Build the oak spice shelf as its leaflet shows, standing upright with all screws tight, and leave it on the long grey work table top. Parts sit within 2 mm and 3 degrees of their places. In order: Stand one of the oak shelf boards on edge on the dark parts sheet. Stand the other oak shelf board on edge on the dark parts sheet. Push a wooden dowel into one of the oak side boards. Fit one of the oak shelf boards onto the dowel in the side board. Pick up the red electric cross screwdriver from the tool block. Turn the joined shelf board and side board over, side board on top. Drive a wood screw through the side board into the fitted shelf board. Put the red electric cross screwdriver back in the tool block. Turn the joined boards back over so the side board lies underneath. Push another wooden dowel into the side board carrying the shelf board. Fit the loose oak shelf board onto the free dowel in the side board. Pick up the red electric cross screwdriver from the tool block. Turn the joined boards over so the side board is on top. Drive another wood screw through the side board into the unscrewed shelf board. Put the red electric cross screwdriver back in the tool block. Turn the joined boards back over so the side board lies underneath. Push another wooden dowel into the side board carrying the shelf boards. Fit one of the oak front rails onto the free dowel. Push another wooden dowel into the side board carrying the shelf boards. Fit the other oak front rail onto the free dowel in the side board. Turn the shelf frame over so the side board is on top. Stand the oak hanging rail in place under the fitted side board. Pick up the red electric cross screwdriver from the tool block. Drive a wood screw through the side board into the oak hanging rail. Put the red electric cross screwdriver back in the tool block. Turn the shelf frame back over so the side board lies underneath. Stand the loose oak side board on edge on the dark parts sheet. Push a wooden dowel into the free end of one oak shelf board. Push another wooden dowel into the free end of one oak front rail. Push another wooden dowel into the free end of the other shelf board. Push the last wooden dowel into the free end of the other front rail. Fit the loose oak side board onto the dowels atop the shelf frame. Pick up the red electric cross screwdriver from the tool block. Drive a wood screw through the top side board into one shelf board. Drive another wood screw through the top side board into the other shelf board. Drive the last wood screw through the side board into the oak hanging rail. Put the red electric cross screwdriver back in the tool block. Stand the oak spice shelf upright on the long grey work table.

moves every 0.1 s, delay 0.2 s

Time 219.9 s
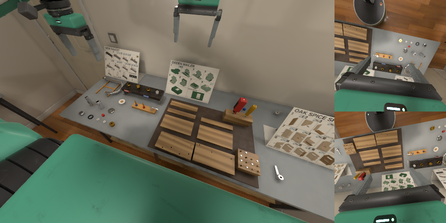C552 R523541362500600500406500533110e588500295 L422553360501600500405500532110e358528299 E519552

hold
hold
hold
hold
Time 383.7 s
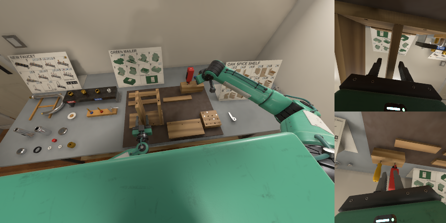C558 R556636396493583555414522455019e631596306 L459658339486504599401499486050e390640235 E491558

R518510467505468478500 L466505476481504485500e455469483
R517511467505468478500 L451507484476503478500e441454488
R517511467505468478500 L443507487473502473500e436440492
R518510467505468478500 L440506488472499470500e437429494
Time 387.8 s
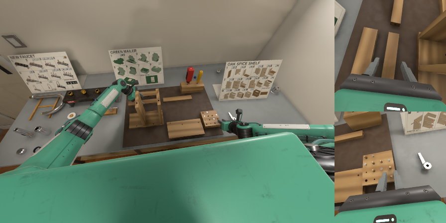C558 R592671340491574566599500513019e658567270 L454678388557582508514500401064e400618294 E491558

R499505498500500500480 L507511499
R500502499 L503505499
L501503499
hold
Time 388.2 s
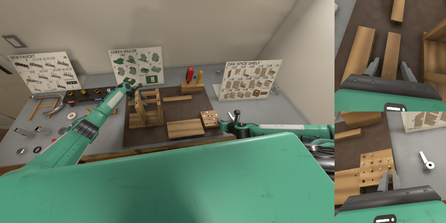C558 R592674341491574566599500513007e657570272 L458685389557582508514500401064e406619296 E491558

hold
L500502499500500500460
L500502499500500500460
L500501498499500500460
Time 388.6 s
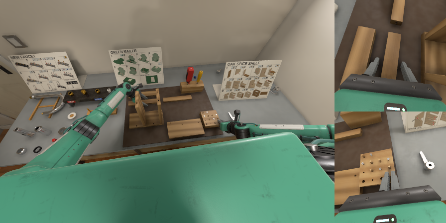C558 R592674341491574567599500513006e657571272 L458685390557582509514501401062e406620296 E491558

L500501498499500500490
L500502498500500500490
L500502498500500500490
Le501497503
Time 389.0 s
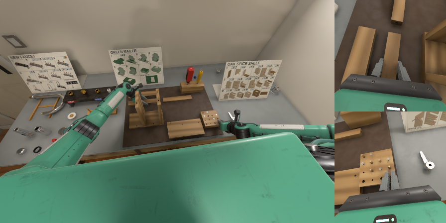C558 R592674341491574566599500513006e657571272 L458685390557582508514500401039e406619296 E491558

hold
hold
hold
hold
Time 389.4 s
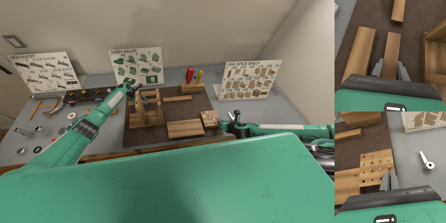C558 R592674341491574567599500513006e657571272 L458685390557582509514501401039e406619296 E491558

hold
hold
hold
R499495499 L500491498
R499489499 L500478497
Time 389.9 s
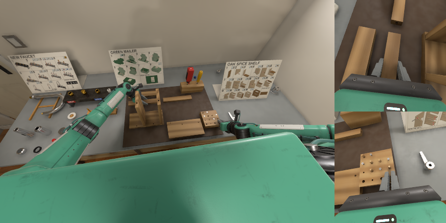C558 R592674341491574567599500513006e657571272 L458685390557582509514501401039e406619296 E491558

R499482499 L495461496
R498478498 L489451492501501501500
R489479497 L484452488507505504500
R477484496 L481460487514510507500e465490486
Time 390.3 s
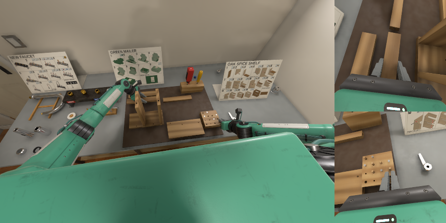C558 R592669341491574566599500513006e658568270 L457674388556582509514500401039e401618294 E491558

R459492494 L480468488521514511500e465489484
R444498491 L482471491526517514500
R437502490e479548531 L483473492527519517500
R436502490 L483473492526519518500
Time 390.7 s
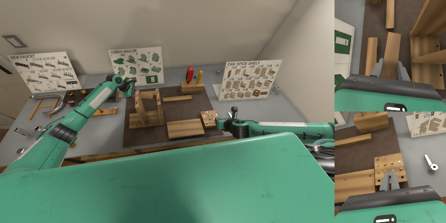C558 R580664339491574566599500513006e657570273 L450658384547586521497525403039e386614289 E491558

R436501490500499500500 L483472492525518520500
R436501489 L483472492524518522500
R437502489 L482472492523518524500
R437502489 L481473491522518525500
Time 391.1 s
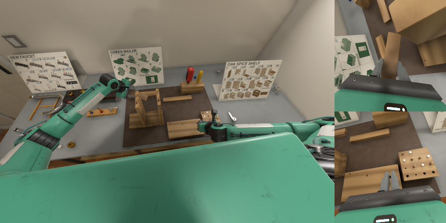C558 R553665335490574566599500514006e647591285 L443646380531585544461553425039e374609281 E491558

R437502490 L478482488519517527500
R436501490 L474490485517515529500
R436502490e438538520 L471495483515514531500e481486482
R437502489e436533517 L471496482514514532500e482486482
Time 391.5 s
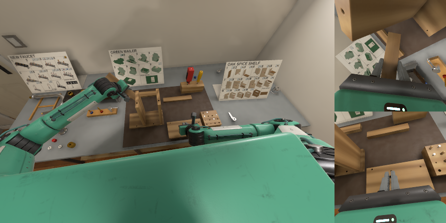C558 R526667331491574566599500514006e626613295 L434637376512577563424548456039e365603275 E491558

R437501490 L471495482513513532500e484488482
R438501490 L473494482512511531500e485490481
R439501490 L477491483508507521500
R442503492 L481490485503503510500
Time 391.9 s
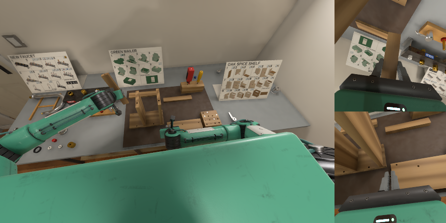C558 R499668327491574566599500514006e599629302 L422636369493563577403513480039e358597266 E491558

R458506502 L486491489501501503500
R476509512 L492493493
R491508516500499501500 L498495497
R499506513
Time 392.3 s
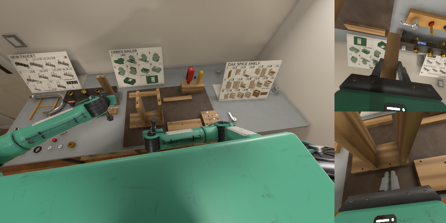C558 R478670327491574566599499514006e576635304 L415633364488558581401500485039e353592259 E491558

R502503507 L502498499
hold
hold
hold
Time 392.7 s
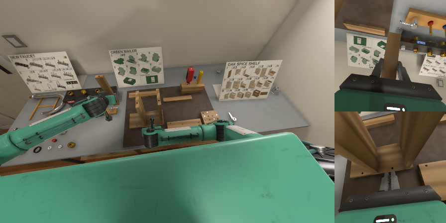C558 R476673331490574566599500515006e573635305 L414632363488558581401500485039e351591258 E491558

R501499499
hold
R502499500
R503500500 L502499499
hold
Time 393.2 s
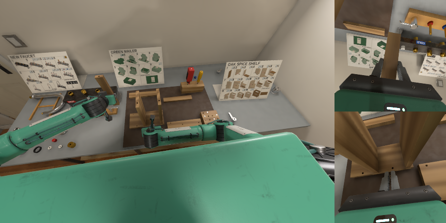C558 R476672331490574566599500515006e574635305 L414632363488558581401500485039e352591258 E491558

L502499499
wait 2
R501499503
R501499507
R501500513
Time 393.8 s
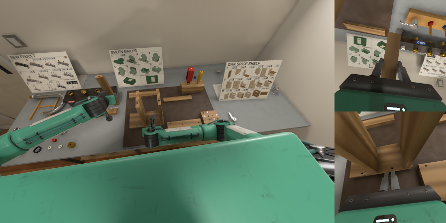C558 R477673331490574566599500515006e574635305 L414632363488558581401500485039e352592258 E491558

R501501517
R501501518
R501502514
R501504508
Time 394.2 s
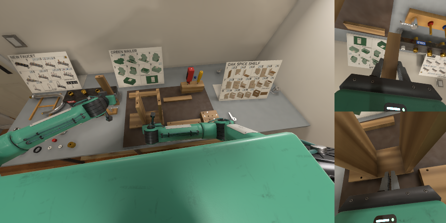C558 R476673336490574566599500515006e574633307 L414632363488558581401500485039e352592258 E491558

R502505502
R502506499
R501506499
R501505499
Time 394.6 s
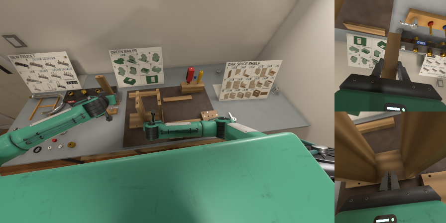C558 R476675341490574566599500515006e575632308 L414632363488558581401500485039e352592258 E491558

R501503499
hold
hold
R501499499500500500510
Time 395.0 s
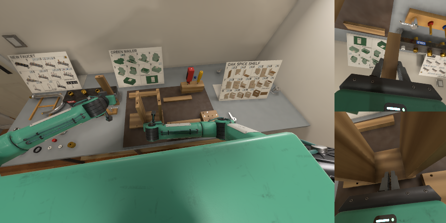C558 R477677341490574566599500515006e575633307 L414632363488558581401500485039e352592258 E491558

R501499499500500500508
hold
hold
hold
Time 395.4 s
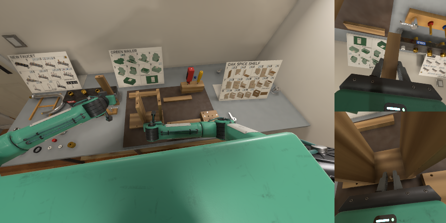C558 R477677341490574566599500515016e575633307 L414632363488558581401500485039e352592258 E491558

R501496499
R501492499
R501488500
R501485500
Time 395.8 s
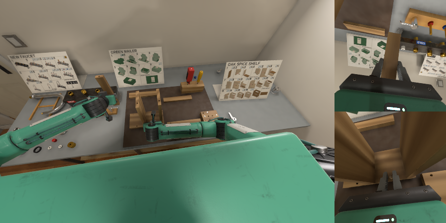C558 R476677341490574566599500515014e575633307 L414632363488558581401500485039e352592258 E491558

R501489499
R501494499
R501498499
hold
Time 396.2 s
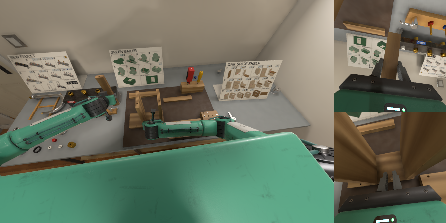C558 R476672341490574566599500515014e575632308 L414632363488558581401500485039e352592258 E491558

R501500499500500500486
hold
hold
hold
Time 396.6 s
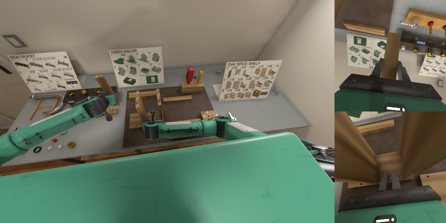C558 R476672341490574566599500514000e574632308 L414632363488558581401500485039e352592258 E491558

hold
R501502499
R501505499
R501508498
R502509498
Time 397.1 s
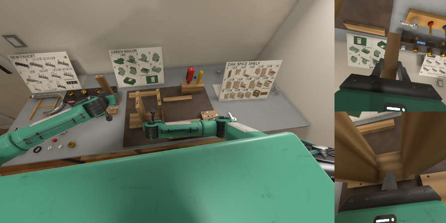C558 R476673341490574566599500515000e574632308 L414632363488558581401500485039e352592258 E491558

R502508499
R501507500
R501509500
R501509500
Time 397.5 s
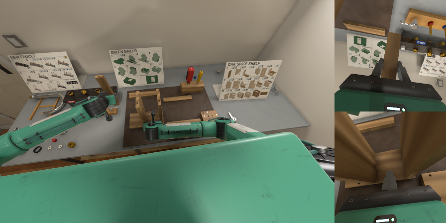C558 R476676341490574567599500515000e574633308 L414632363488558581401500485039e352592258 E491558

R501509500
hold
R501508500
hold
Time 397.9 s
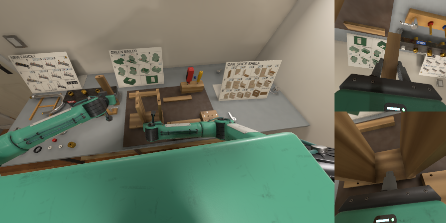C558 R476677341490574567599500515000e574633308 L414633363488558581401500485039e351592258 E491558

hold
R501504500 L507503491
R501500500 L515509481
R502494498 L524516468
R502487495 L531521459e507518494
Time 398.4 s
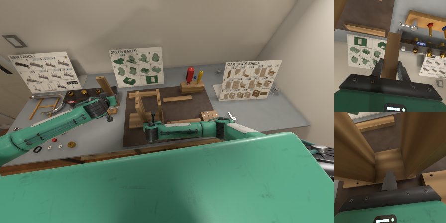C558 R476677341490574567599500514000e574633307 L416634361488558581401500485039e352592258 E491558

R505481482 L534523454e510522494
R510481470500500500520 L536521455e513526495
R525485474 L543514460e520531502
R541489486 L551504466e528535511
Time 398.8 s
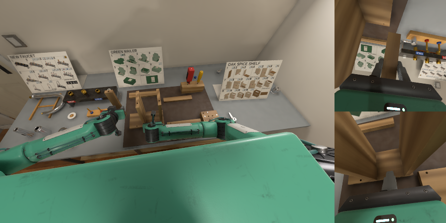C558 R478671335490574566599500515000e575633307 L429643344488558581401500485039e355600254 E491558

R554493497 L555500469e534538515
R560494502 L555499470501500500500e539538515
R561494504 L554499472e543537515
R560494503 L554499477e548535517
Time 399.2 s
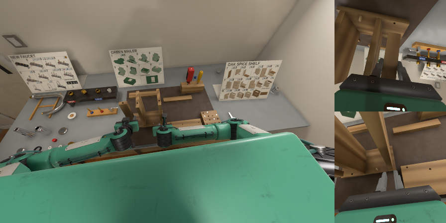C558 R495667331490574566599500515020e590631305 L449646330488558581401500485039e366614258 E491558

R559494503 L552500492e551530521
R560494503 L548501508e548523523
R560494504 L533506514e533513517
R559494504500501500500 L517510512e516505509
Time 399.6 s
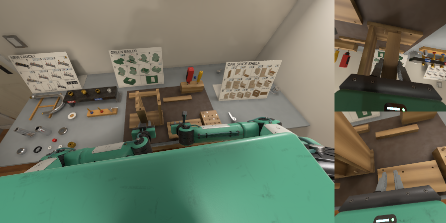C558 R521664333490574566599500515020e615620301 L471646324488557581401500485039e385629265 E491558

R558494503 L505510507
R558494502 L500508503
R559494502
R559494503
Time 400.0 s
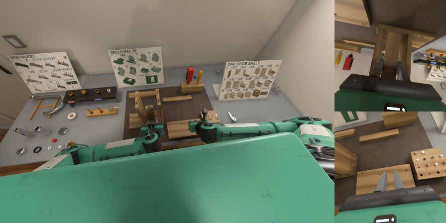C558 R546662334490574566599500514020e638602291 L478650329488557581401500485039e394633270 E491558

R559494503 L499499499
R555495503
R536502502
R514510500
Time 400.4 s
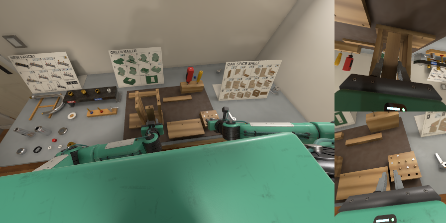C558 R571660336490574566599500514020e654578278 L478651329488557581401500485039e394633269 E491558

R502511499
R499508499
R499503499
hold
